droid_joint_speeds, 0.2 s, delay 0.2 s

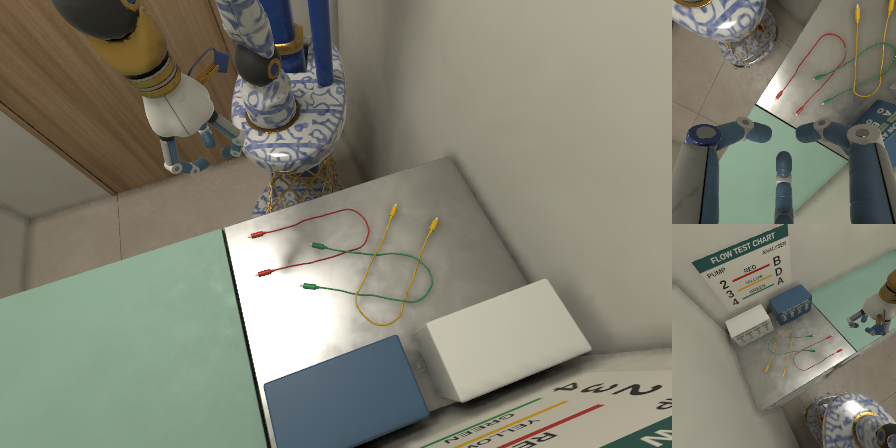R joints 34 2 31 90 4 89 -27, 430 -1 299, 1 9 -100, 91 41 4, 30, tips 0 -23 132, 20 11 133, -20 11 133. Torso joints 504. Base. Camera 761 218 731, -43 -4 -90, 0 100 -4

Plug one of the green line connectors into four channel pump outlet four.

[-0.08, -0.05, -0.01, 0.30, 0.07, -0.49, 1.33, 0.79, 0.000, 0.000, 0.000, 0.000, 0.000, 0.000, 0.000, 0.000, 0.000, 0.000, 0.000, 0.000, 0.00]
